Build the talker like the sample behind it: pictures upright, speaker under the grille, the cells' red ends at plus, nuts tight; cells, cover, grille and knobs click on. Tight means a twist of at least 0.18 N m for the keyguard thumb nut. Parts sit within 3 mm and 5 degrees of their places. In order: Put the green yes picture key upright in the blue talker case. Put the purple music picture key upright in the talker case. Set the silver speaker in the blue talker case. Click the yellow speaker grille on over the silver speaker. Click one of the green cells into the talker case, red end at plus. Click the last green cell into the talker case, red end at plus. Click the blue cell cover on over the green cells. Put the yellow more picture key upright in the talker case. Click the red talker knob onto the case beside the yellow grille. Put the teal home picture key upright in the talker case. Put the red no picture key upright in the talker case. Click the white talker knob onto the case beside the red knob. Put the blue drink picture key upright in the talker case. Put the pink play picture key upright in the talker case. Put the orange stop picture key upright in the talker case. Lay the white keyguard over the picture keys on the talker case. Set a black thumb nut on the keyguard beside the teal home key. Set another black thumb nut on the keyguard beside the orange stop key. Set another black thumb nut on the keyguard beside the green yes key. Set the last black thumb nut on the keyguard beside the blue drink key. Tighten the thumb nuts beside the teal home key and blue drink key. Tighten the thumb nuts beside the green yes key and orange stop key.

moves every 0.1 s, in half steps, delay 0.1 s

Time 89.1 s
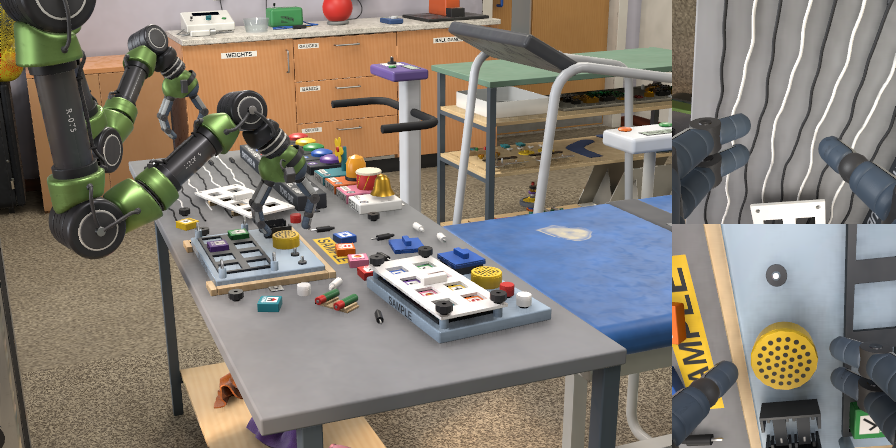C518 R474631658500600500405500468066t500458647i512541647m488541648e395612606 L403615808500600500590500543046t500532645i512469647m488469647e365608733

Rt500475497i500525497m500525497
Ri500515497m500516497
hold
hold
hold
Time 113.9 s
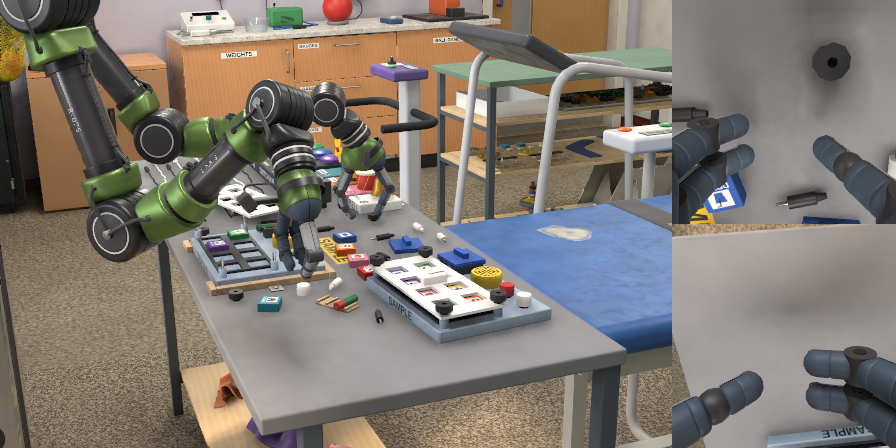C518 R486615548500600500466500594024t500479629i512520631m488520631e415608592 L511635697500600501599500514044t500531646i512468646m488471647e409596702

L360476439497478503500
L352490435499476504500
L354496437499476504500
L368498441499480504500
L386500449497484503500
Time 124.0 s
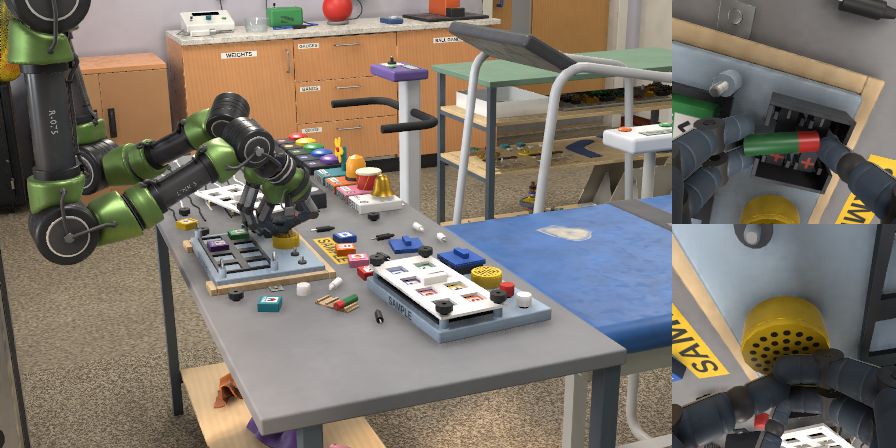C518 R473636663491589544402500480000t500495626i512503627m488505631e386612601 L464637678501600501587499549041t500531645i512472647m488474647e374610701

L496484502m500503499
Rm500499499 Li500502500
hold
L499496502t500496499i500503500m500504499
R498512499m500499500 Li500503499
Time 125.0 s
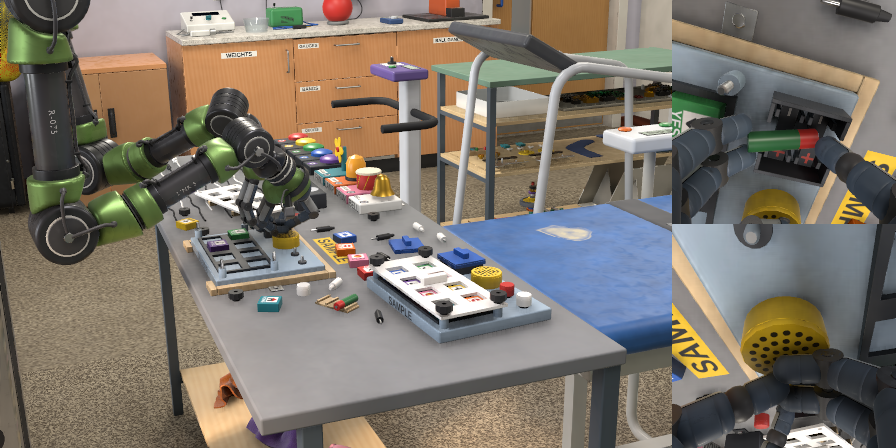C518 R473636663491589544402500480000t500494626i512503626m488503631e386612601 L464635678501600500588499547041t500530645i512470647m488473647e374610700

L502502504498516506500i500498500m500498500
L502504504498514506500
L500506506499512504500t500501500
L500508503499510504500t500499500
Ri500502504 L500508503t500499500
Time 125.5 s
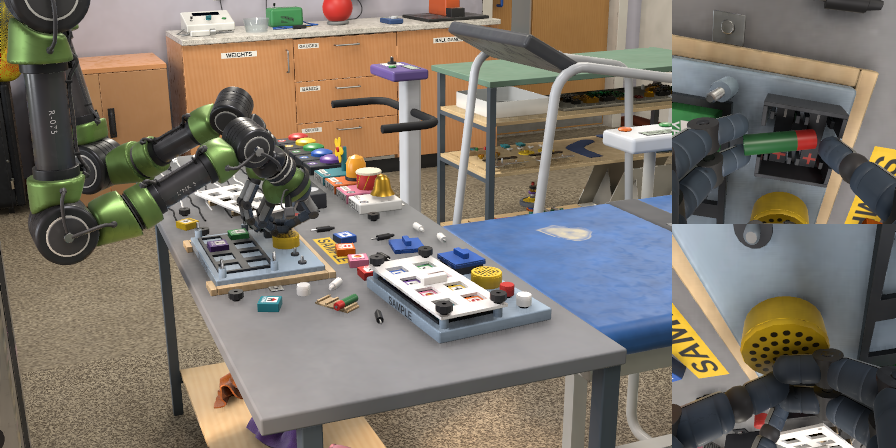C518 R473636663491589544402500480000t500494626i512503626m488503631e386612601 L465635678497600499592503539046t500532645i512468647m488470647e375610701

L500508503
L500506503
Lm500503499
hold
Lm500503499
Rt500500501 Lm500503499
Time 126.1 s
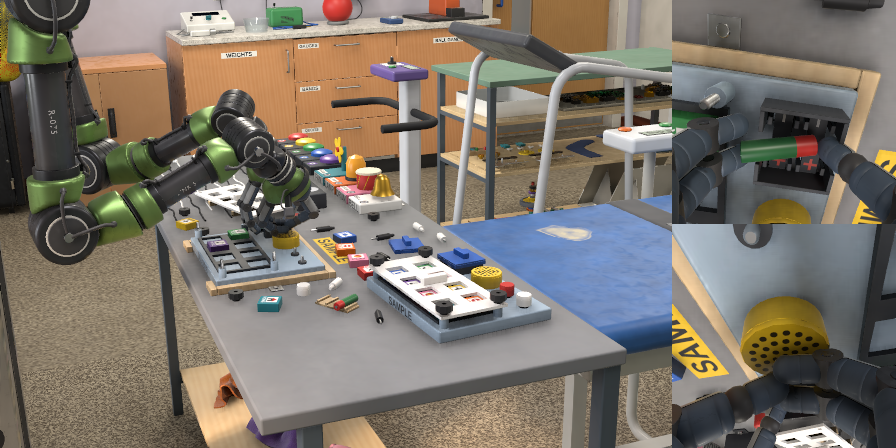C518 R473636663491589544402500480000t500494626i512503626m488503631e386612601 L465637679496600498593505536046t500532645i512468647m488470647e375610701

hold
Lt500497501i500505500m500501500
L500498500498498506500t500492499i500507499m500507499
L501496498495494509500t500477492i500518495m500519495
L501496498495494509500t500465483i500527490m500530489
Rt500501500 L500496497496496507500t500470486i500521492m500525491
Lt500476490i500515495m500518494
L497494497t500482494i500510497m500514496
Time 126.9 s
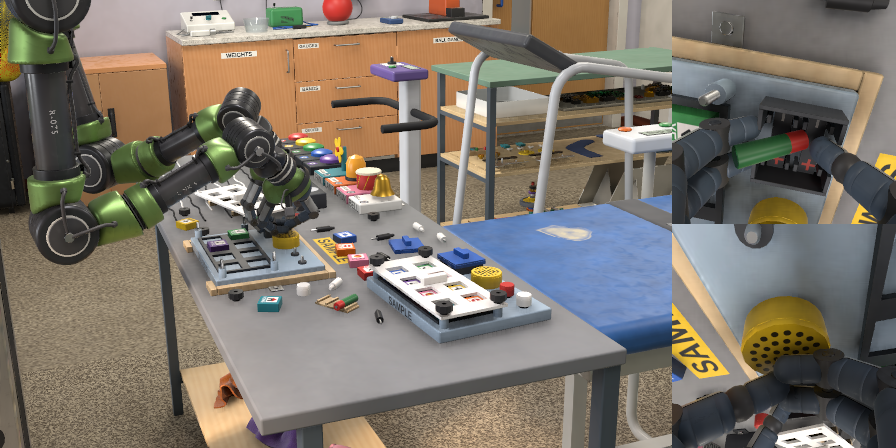C518 R473636663491589544402500480000t500494627i512503627m488503631e386612601 L465637679491600496592509538033t500526644i512477645m488475646e377609701

L497496497t500488497i500505499m500509498
Lt500495499i500501500m500503499
Lt500496499i500499500m500502499
hold
Lm500503499
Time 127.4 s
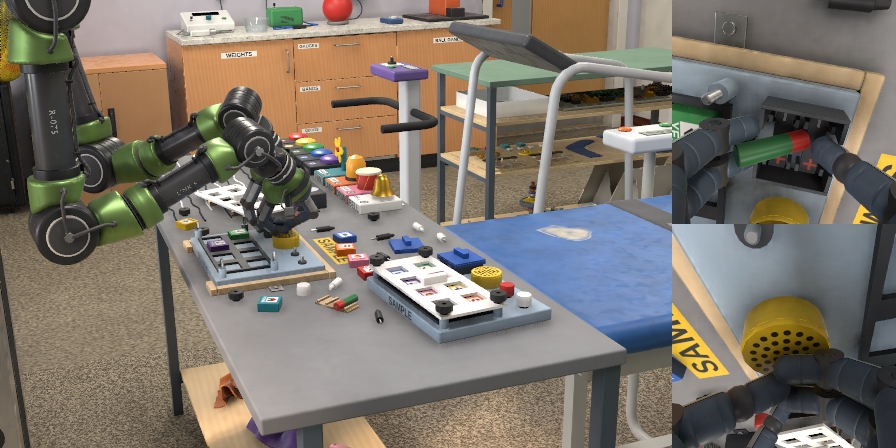C518 R473636663491589544402500480000t500495627i512503627m488503631e386612601 L465637679490599496592510539035t500527644i512476646m488474646e378609700

Lt500492498i500503499m500505499
Lt500490498i500505499m500507499
Ri500501504 Lt500490497m500507498
L497500497t500493498i500501500m500504499
Lt500499500i500496501m500498500
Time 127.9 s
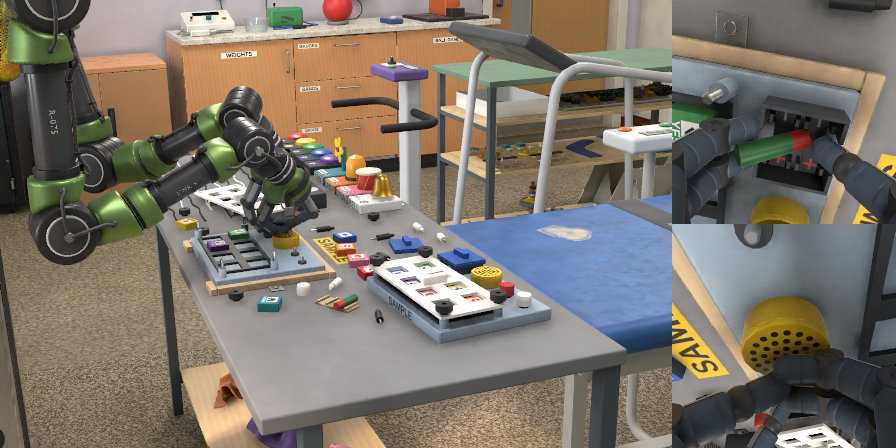C518 R473636663491589544402500480000t500495627i512503626m488503631e386612601 L465637678490599496592511539035t500527644i512476645m488475646e378609700

L494500498500502500500t500504501i500493501m500494501
L493500496t500505501i500493501m500494501
Lt500505501
L496500499500502500500
hold
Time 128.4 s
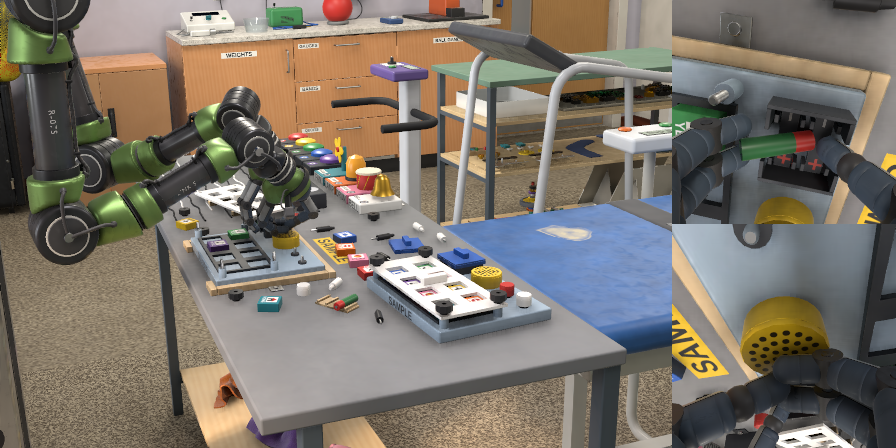C518 R473636663491589544402500480000t500495627i512503626m488503631e386612601 L464636678490599496592511538045t500531645i512470646m488469647e377609701

Lt500502500
hold
hold
L498502499499500502500t500499500i500501500m500501500
Ri500502504 L498502499499500504500t500496499i500503499m500504499
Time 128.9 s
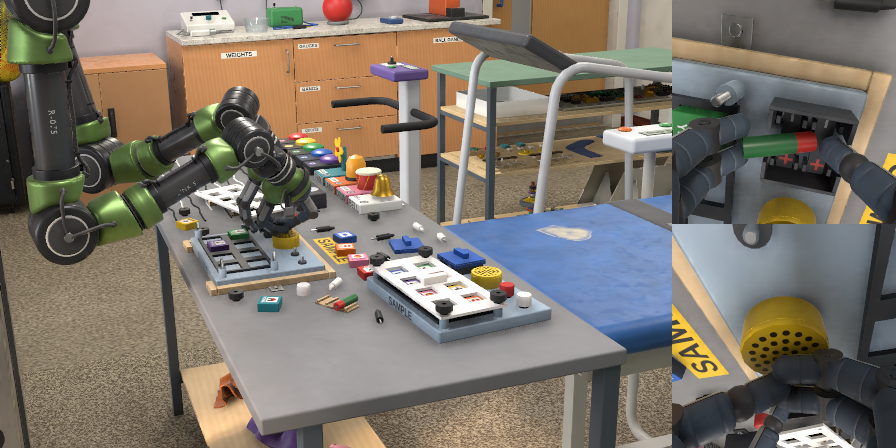C518 R473636663491589544402500480000t500495627i512503626m488503631e386612601 L464636678490599496592510537047t500533645i512469647m488469647e377610701

L498500499t500492499i500506499m500506499
Lt500491499i500506499m500507499
Lt500491498
L496502499
Lt500492498
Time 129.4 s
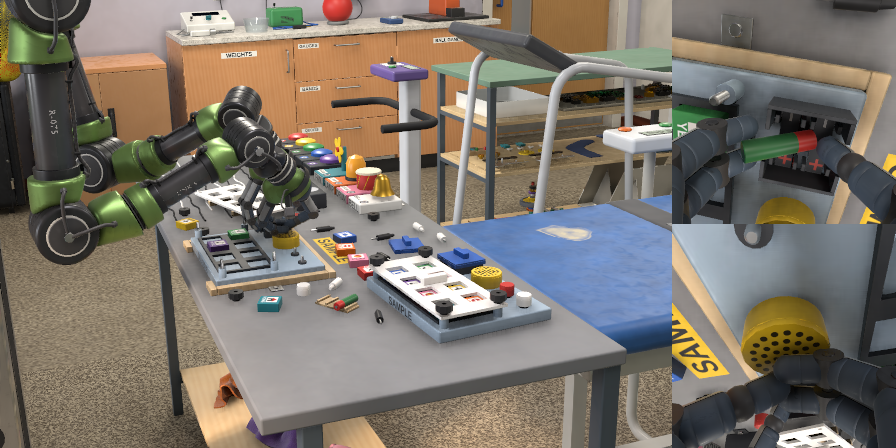C518 R473636663491589544402500480000t500495627i512503627m488503631e386612601 L464636678489599496592512537039t500531645i512475646m488476646e378609700

L496500499
L496498499i500501500
L496496499
L496492499
L496490499
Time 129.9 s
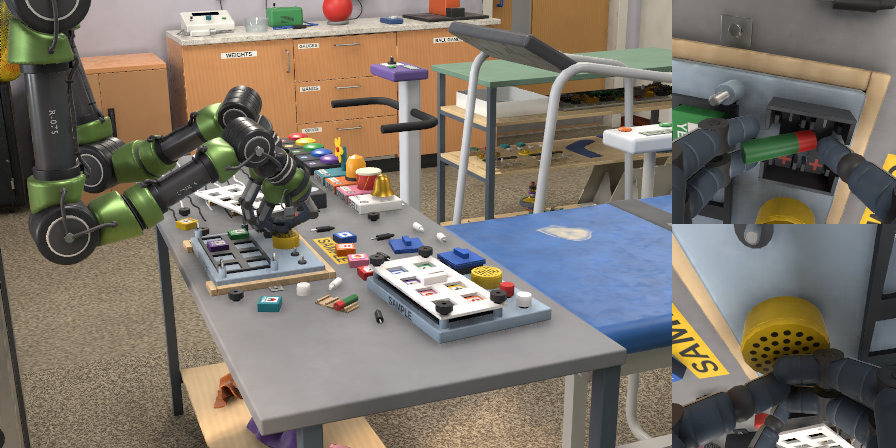C518 R473636663491589544402500480000t500495627i512503627m488503631e386612601 L464636678489599496592512537038t500531645i512476646m488476646e378609700

L496490499t500493499
L498490499t500497500i500502500m500502500
Lt500497500
Lt500499500i500501500m500500501
Lt500505502i500496501m500495501
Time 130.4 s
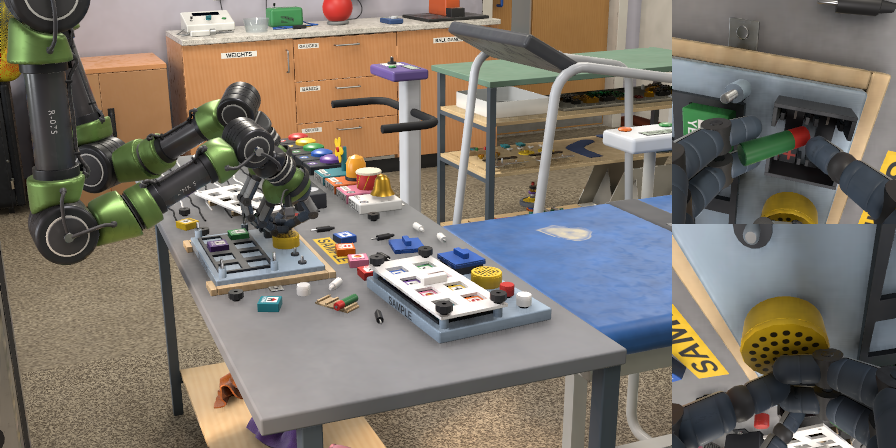C518 R473636663491589544402500480000t500495627i512503626m488503631e386612601 L463634678488599496592512537029t500523644i512477645m488478646e378609700

hold
hold
hold
hold
L501500498
hold
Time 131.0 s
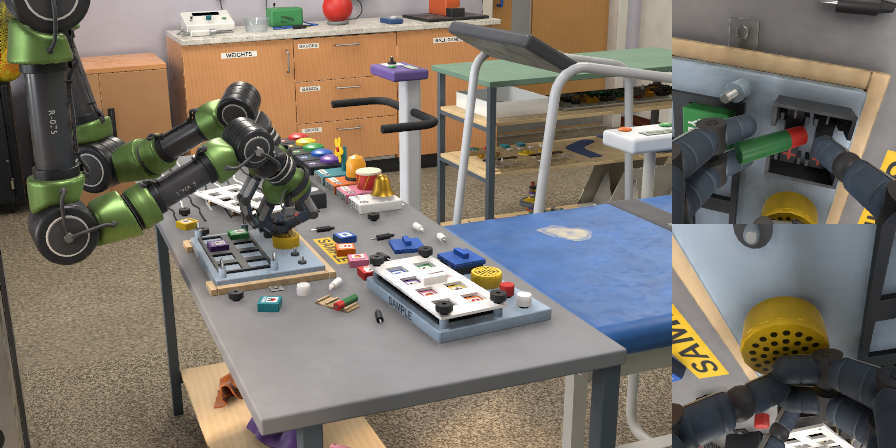C518 R473636663491589544402500480000t500495627i512503626m488503631e386612601 L463634678488599496592512537038t500528646i512473646m488473647e378609700

hold
L501500498
hold
hold
hold
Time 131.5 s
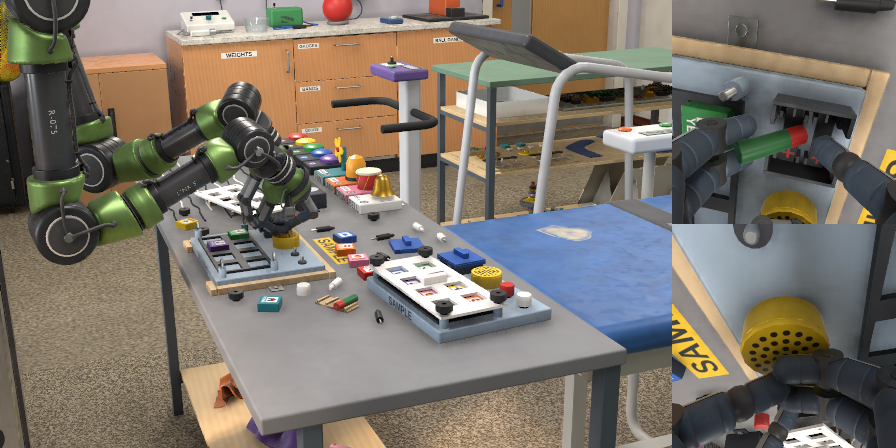C518 R473636663491589544402500480000t500495627i512503626m488503631e386612601 L464634678488599496592512537038t500528646i512473646m488473647e379609700

L500502500
L497504500499498502500
L496508502497498503500
L496508502496498505500
L496508502
L496506502499498504500
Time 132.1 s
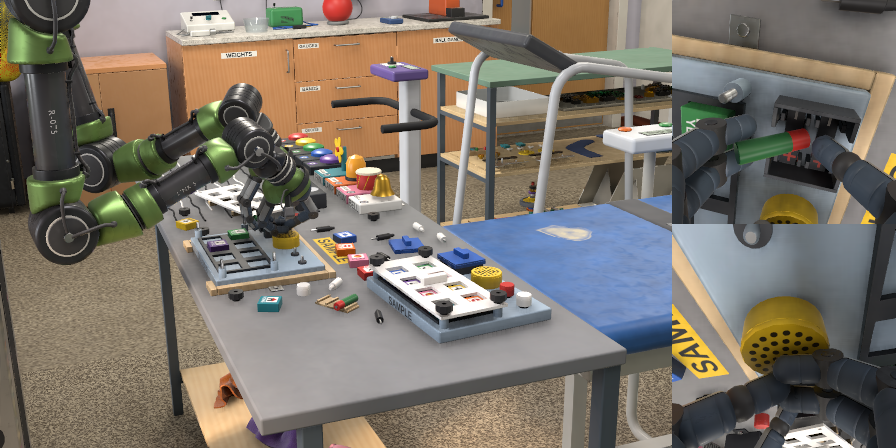C518 R473636663491589544402500480000t500495627i512503626m488503631e386612601 L463636678487599494591514538038t500528646i512473646m488473647e378609700

hold
hold
hold
L496502502497500503500t500497500i500501500m500502500
L494498500498500506500t500494498i500504499m500504499
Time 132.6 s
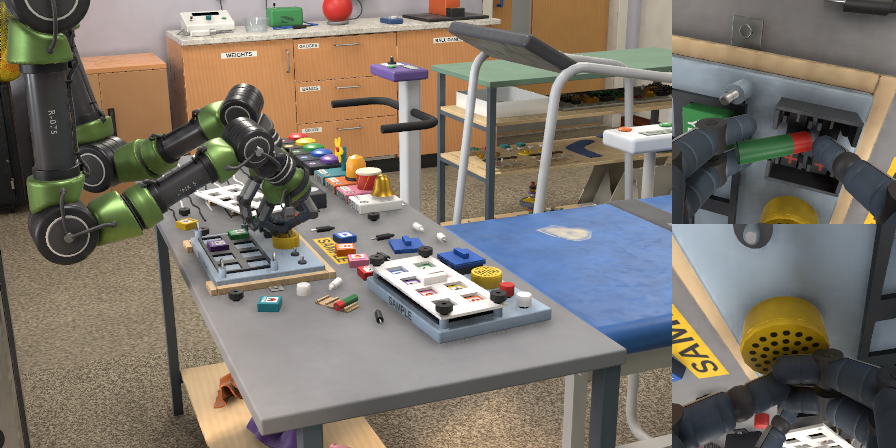C518 R473636663491589544402500480000t500495627i512503626m488503631e386612601 L463636678486599494591516539038t500528646i512473646m488473647e379609700

L494496500496500507500t500491498i500507499m500507499
L497496497498500506500
L497500497498500506500
L497504497498500506500t500506502i500496501m500496501
L497504500t500507502
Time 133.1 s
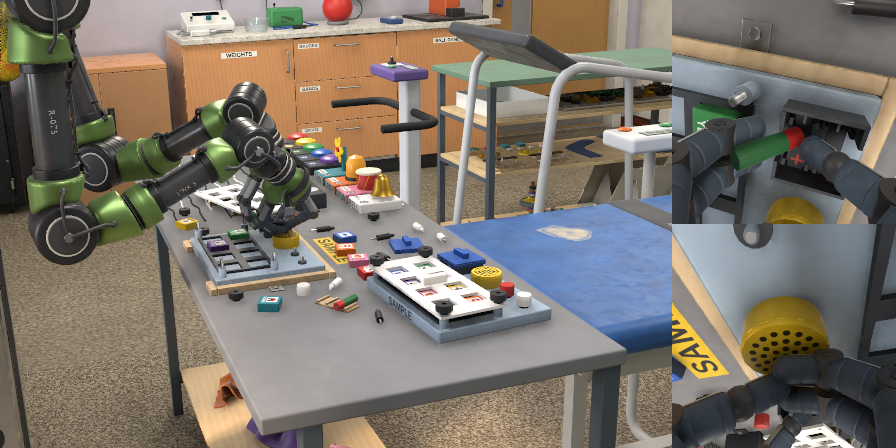C518 R473636663491589544402500480000t500495627i512503626m488503631e386612601 L462635678481598492590521538023t500519644i512479646m488479646e380609700

L499504502
hold
L500502500
hold
hold
R498504499t500498501i500504505m500501500 L497498497506500490500t500495500i500508500m500509500
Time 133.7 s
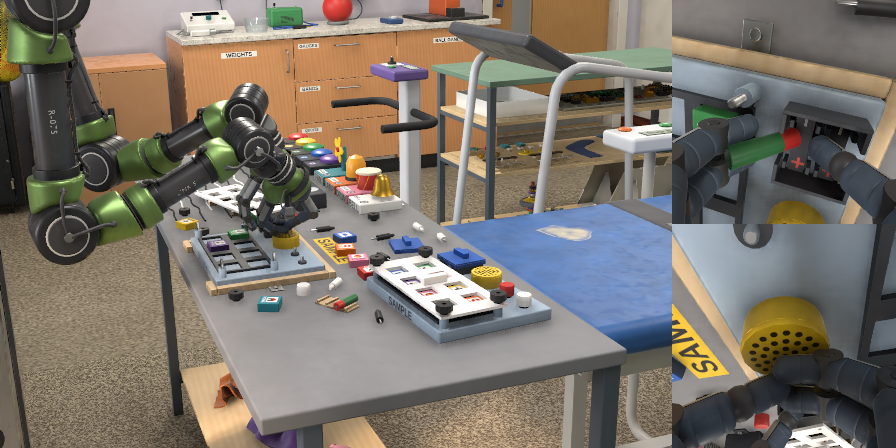C518 R473636663491589544402500480000t500495627i512503626m488503631e386612601 L462636678480598491590522538034t500525645i512475647m488474647e380609700

R498496499t500492501i500510505m500507500 L494494498511500478500i500510500m500511500
R498486499t500485501i500517505m500514500 L491492495515498471500t500495500i500505500m500506500
R497474497t500484501i500518504m500515500 L490490496516498466500t500495500i500505500m500505500
R498458496t500490501i500515502 L487490497517498462500t500499500i500501500m500502500
R502452486498504499500i500506500 L487492497518500460500t500496499i500504499m500505499
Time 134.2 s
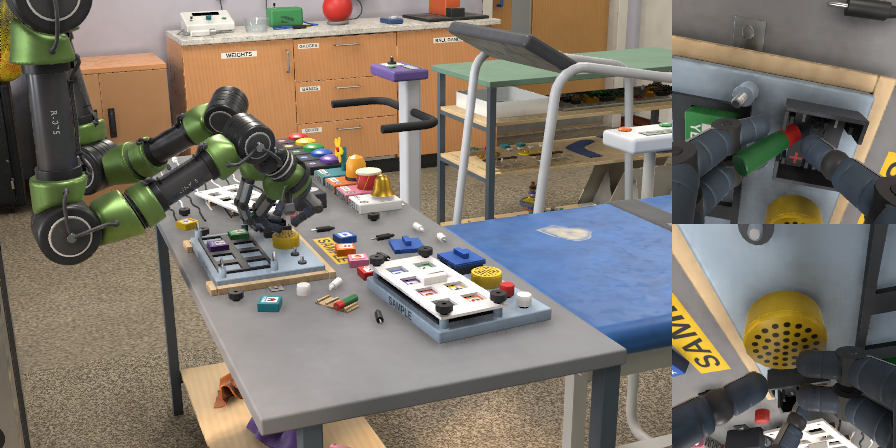C518 R473633663491589544402500480020t500480628i512518631m488516631e387612601 L461635677498600500592502540019t500519646i512483647m488483647e373610701

R519464450491516498500i500501500 L489494498518500460500t500497500i500502500m500501500
R538484411484530497500 L491494498517500462500t500497499i500503499m500503499
R551498380479542497500t500500501 L494494498517500465500t500499500i500501500m500499500
R554502370474548499500 L494496498516498466500
R556502366472552502500t500501501i500499500 L494496498513498469500
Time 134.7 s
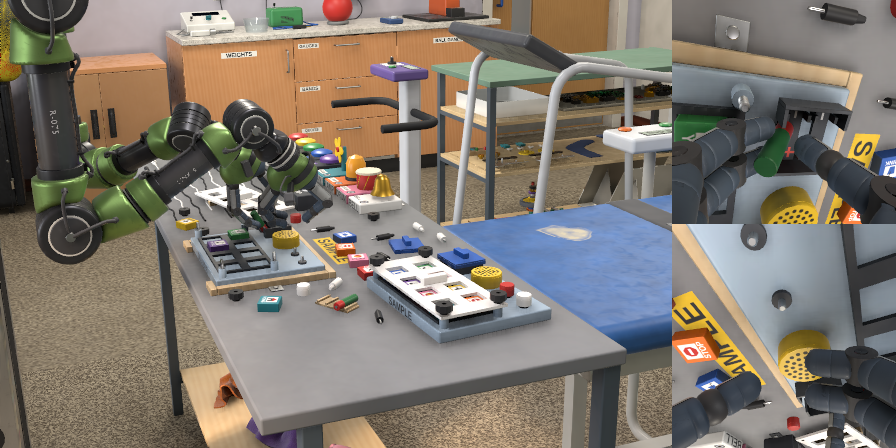C518 R480628647499593537400500498025t500478629i512521631m488520631e388612602 L460633677527595512587470538013t500516645i512485646m488486646e360612706

R557502367470556504500t500501500i500499499 L496498499514500472500
R558504365469558505500 L497498500511500478500
R558504365468558507500 L497498500509500481500
R558504365471554509500 L497498500505500488500
R557502370474550512500
